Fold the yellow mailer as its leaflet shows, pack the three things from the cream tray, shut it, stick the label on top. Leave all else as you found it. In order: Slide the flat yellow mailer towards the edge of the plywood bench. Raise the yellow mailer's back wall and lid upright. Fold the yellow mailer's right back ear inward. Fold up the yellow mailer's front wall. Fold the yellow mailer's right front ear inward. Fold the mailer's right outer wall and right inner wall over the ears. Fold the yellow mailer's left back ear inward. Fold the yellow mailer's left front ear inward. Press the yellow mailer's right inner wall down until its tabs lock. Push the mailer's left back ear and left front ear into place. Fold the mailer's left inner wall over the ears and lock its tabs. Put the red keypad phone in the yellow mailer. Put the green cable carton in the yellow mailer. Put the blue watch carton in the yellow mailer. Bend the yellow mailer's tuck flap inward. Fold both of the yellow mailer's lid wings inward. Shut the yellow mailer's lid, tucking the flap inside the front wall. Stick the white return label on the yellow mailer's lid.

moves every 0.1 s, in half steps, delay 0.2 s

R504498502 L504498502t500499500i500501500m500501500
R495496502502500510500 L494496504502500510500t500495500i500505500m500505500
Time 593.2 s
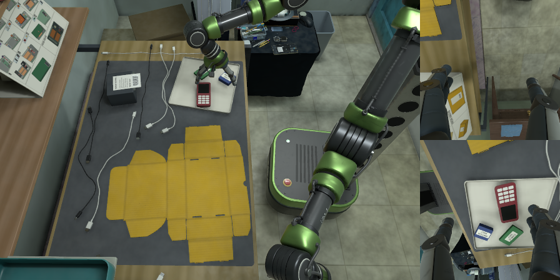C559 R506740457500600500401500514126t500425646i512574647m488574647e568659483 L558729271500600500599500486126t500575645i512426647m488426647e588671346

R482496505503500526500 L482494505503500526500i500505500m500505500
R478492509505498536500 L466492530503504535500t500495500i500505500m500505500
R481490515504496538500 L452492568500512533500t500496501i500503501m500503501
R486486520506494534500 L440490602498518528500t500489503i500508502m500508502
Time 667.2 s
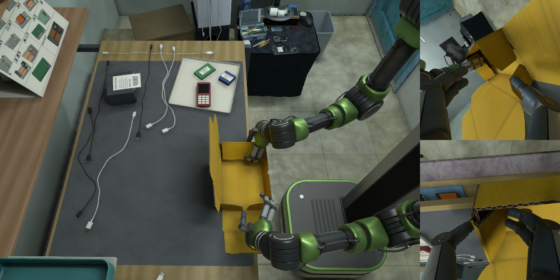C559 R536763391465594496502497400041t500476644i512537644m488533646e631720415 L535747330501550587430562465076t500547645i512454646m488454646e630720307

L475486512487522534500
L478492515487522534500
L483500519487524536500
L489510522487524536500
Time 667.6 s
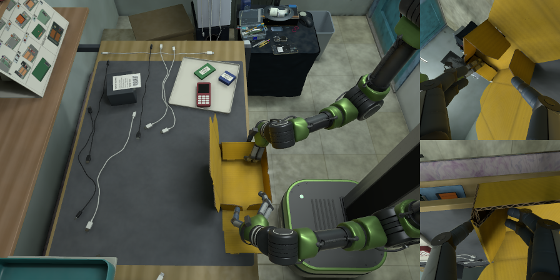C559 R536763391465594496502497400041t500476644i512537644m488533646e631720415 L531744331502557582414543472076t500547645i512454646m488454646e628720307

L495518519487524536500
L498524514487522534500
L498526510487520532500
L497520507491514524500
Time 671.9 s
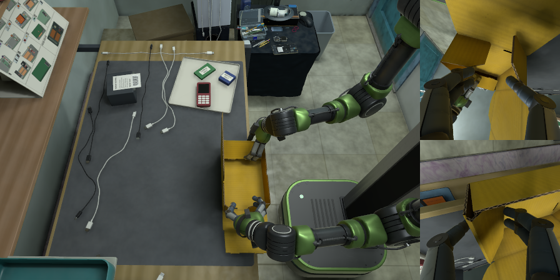C559 R536761389462590479501477403047t500467646i512531646m488532647e636721417 L528751334499566575401512488055t500537645i512464647m488465647e631721307

Li500493500
hold
Ri500500499 Lt500499500i500494500
Li500495500
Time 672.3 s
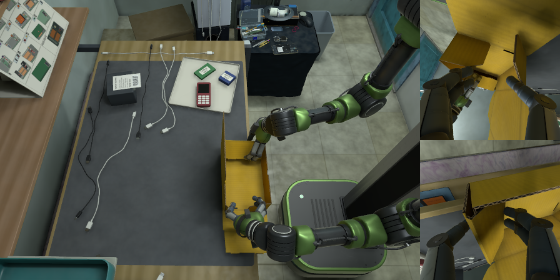C559 R536761389461590479501477403048t500467646i512532647m488532647e636721417 L528751334499566575401512488057t500538645i512462647m488465647e631720307

L506506501i500496501
L508510501
R502498500 L508512501i500497501
L510514500498498498500
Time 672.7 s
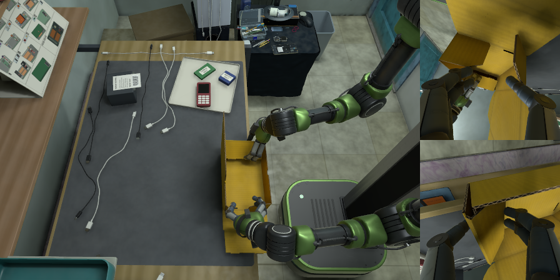C559 R536761389462590479501477403048t500467646i512532646m488532647e636721417 L528751334499566575401512489056t500537645i512462647m488465647e631720307

L510516500i500496501
L512518500i500494501
Ri500499501 L512518500
Li500490501
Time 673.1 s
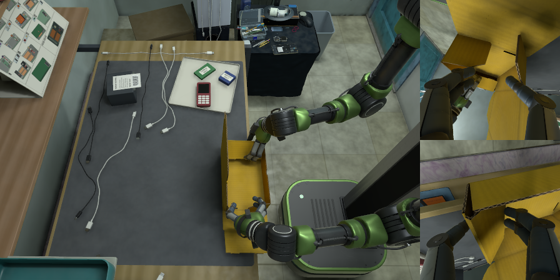C559 R536761389461590479501477403048t500467646i512532646m488532647e636721417 L528751333499567574401512488053t500536645i512467646m488465647e631721308

Ri500498501 L510518502i500489502
Ri500498500 Li500488502
Li500487502
Li500486502
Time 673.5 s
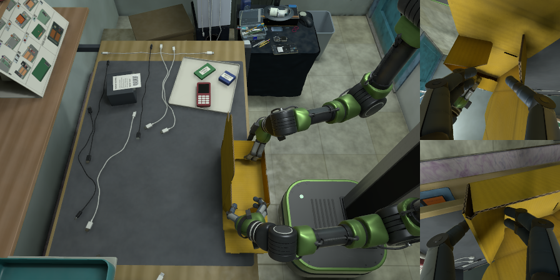C559 R536761389461590479501477403048t500467646i512532647m488532647e636721417 L529751333499567574402512487052t500536645i512469645m488465647e632721308

Li500485502
Li500484502
Rt500501499 Li500483503
hold
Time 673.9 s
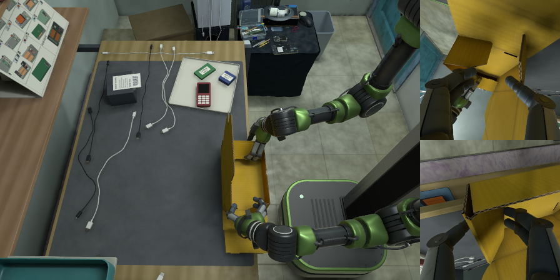C559 R536761389461590479501477403048t500467646i512532647m488532647e636721417 L529751333499567574402512487052t500536645i512469645m488465647e632721308

Li500482503
R502498498 Lt500502501i500481502
Li500481502
Li500480502
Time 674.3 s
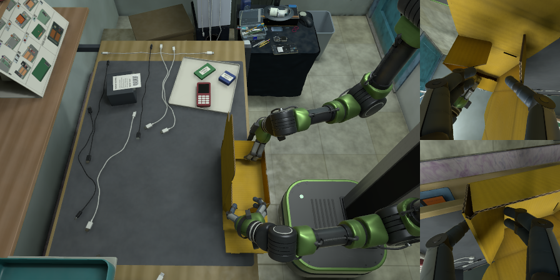C559 R536761389461590479501477403048t500467645i512532647m488532647e636721417 L529751333499567574402512487052t500536645i512468646m488465647e632721308

Rt500501500
Lt500502500i500479501
Li500478501
R500500500500502502500t500500501m500496500
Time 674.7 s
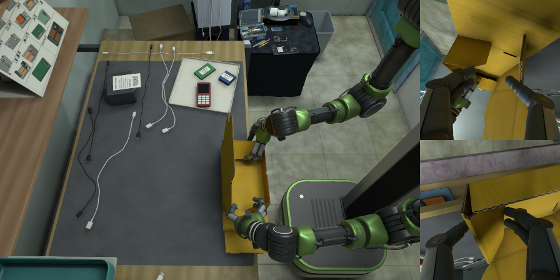C559 R536761389461590479501477403048t500466645i512531647m488532647e636721417 L529751333498567574402512487052t500536646i512468646m488465647e632721308

R501506504494504511500m500494500 Li500478501
R503512508489506520500 Li500477501
R503516508498502514500m500494500
R503516506516498500500t500501500m500499500 Lt500503500i500476501
R500514502532496487500t500507498i500495499m500495498
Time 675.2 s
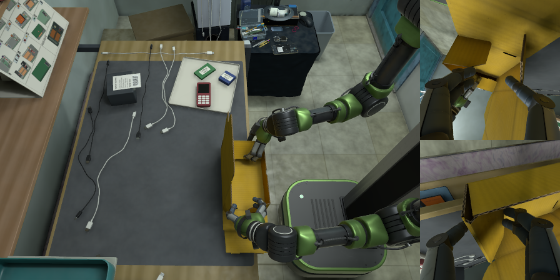C559 R536762389457587477500474403046t500466646i512531647m488528647e638721419 L528751333498567574402512487053t500536646i512467646m488465647e632721308

R498514502538498482500
R498512502534498483500t500506498i500495499m500495498 Li500475500
R499510504526500486500t500504500i500496500m500496500 Lt500502500
R501506506517500491500t500504500i500496500m500496500
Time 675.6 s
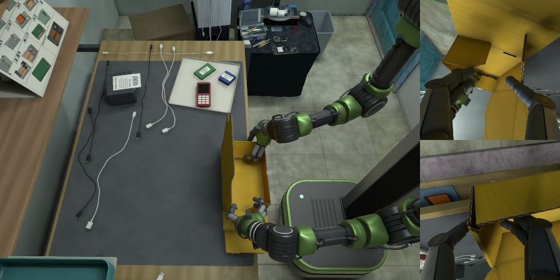C559 R536764390459591488501487401038t500471645i512528646m488525646e635721417 L528751333498567574402512487054t500537646i512466647m488465647e632721308

R501502508t500505500i500496500m500495500 Li500476500
R502500510t500506499i500495499m500494499
R502500510t500505499i500495499m500494499 Lt500501500
R501500508t500505499i500494499m500493499
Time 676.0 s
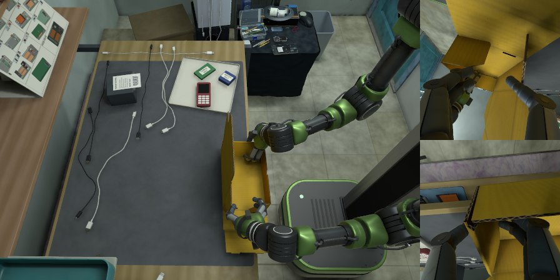C559 R536765391465594499501500400030t500476644i512524646m488521646e631720414 L528751333498567574402512487055t500537645i512464646m488465647e632721308

R501500506t500504499i500494499m500492499 Li500478500
Rt500505499i500494499m500492498
Rt500505499i500494499m500491498
Rt500506499i500494499m500491498 Li500479501
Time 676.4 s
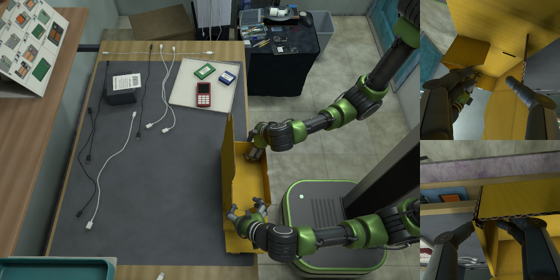C559 R536766392466594500501500400020t500482643i512520645m488518646e631720415 L528751333498567574401511487055t500536645i512463646m488465647e632721308

Rt500506499i500493499m500491498
Rt500507498i500494499m500491497 Lt500502501i500480501
Rt500508497i500494499m500490497
Rt500509497i500493499m500490497
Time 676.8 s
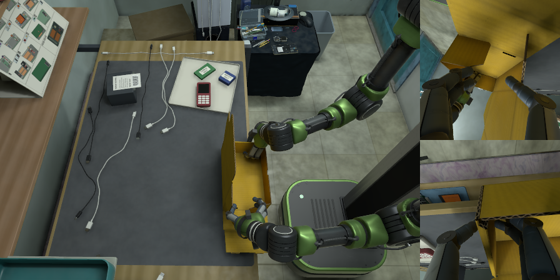C559 R536766392466594500500500400010t500486643i512514644m488513646e631720415 L528751333498567574401511487055t500536645i512463646m488465647e632721308

Rt500510496i500493498m500489496 Li500481501
Rt500511496i500493498m500489496
Rt500512495i500493497m500488495
Rt500513494i500492497m500488495 Li500481501
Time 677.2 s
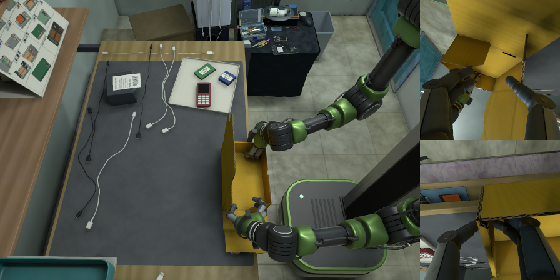C559 R536766393466594500500500400007t500487643i512511645m488511646e631720415 L528751333498567574402511487055t500536646i512463647m488465647e632721308

Rt500514494i500492497m500487495
hold
Rt500515493i500491497m500486494 Li500482501
Lt500503500
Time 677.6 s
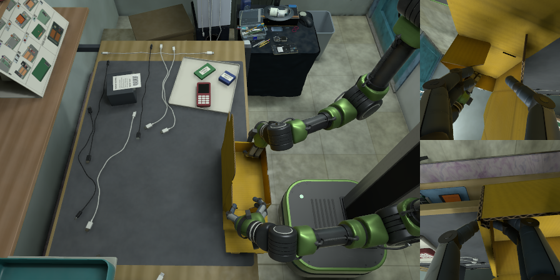C559 R536766393466594500500500400005t500488642i512510644m488510646e631720415 L528751333498567574402512487055t500536646i512464647m488465647e632721308

Rt500517492i500490496m500485493
R500498500502500500500
R500500498514500500500t500518491i500489496m500484492
R501500494530500499500
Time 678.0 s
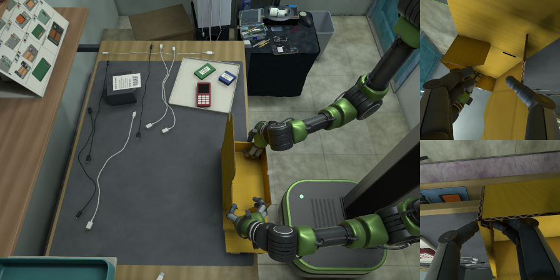C559 R536766393466594500501500400004t500488642i512510644m488509646e631720415 L529751333498567574402512487055t500537645i512464647m488465647e632721308

R501500494540500500500t500519491i500488496m500483492 Li500483502
R501500492545500501500
R501500494535500501500
Lt500502500i500483501
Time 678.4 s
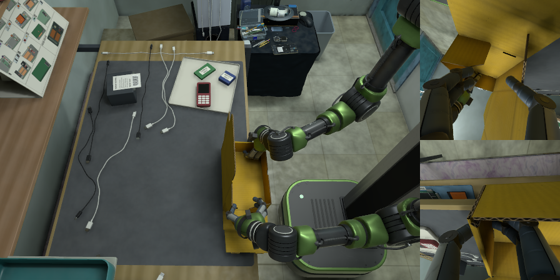C559 R536766392466593515501516401004t500488643i512510644m488508646e629720413 L529751333498567574402512487055t500537645i512464647m488465647e632721308

Rt500522488i500490496m500486493
Lt500501501
Li500484501
hold
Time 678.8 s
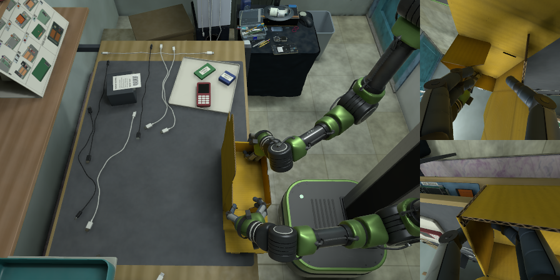C559 R536766392466591525500527404004t500487644i512509644m488507645e626719410 L529751333498567574402512487055t500537645i512464647m488465647e632721308

Rt500520490i500491498m500487494 L511520506t500498500i500492501m500503500
R500500502488500502500t500515493i500496500m500491496 L511502506i500499500m500502500
R501500504474500502500t500512495i500499501m500494498 L511478506500500498500t500494498i500505499m500505499
R501498506462500502500t500509496i500501501m500496498 L509468519497490492500t500494499i500505499m500505499
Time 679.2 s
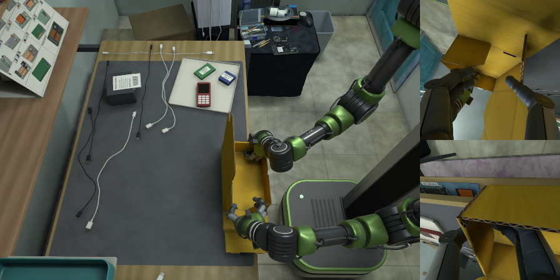C559 R536766392466591525500527404004t500487644i512509644m488507645e626719410 L529751333498567574402512487053t500535646i512465647m488466647e632721308

R503498508458498500500t500507497i500503502m500497498 L505466534496478486500t500494499i500505499
R503498508456500501500t500506497i500503502m500497498 L503478548493470479500t500496500i500505500m500504500
R503500508456500501500t500504498 L502484552492466477500t500502501i500500501m500499501
R501500508456500501500 L500486553492464475500m500498501
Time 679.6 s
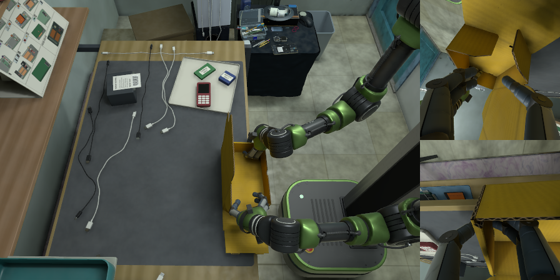C559 R536766392466594505501505400005t500488643i512511645m488510646e630720413 L530747336497569573404517480042t500529645i512470646m488471646e633721308

R501500508456500501500t500503499 L498486553492462475500
R499500506467500497500 L499488547492466477500i500499500
Rt500502500 L501492532496478484500t500501500
R500498500493500497500t500500501i500501500m500495498
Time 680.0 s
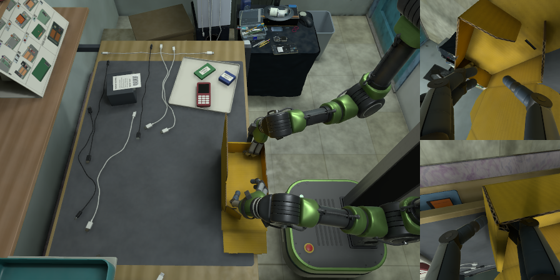C559 R536766393466592480501479402006t500489643i512512646m488512647e634721417 L529745345493573568414530459045t500531646i512470647m488470647e633721309

Rt500499501 L501498504
Ri500499500
Rt500499501i500499500m500496499
hold
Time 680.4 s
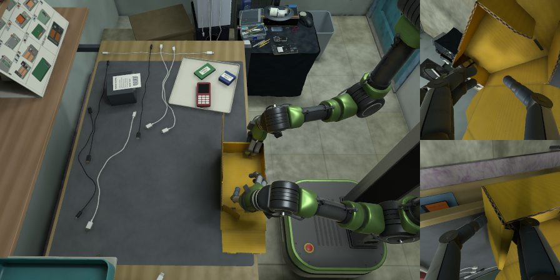C559 R536766393468592476500474403008t500487644i512513646m488512647e635721417 L529744348492574567418533453046t500532646i512469647m488470647e631721309

hold
hold
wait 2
R502500502500500498500 L503496504500496498500
R500500502499500496500 L501494508499494496500
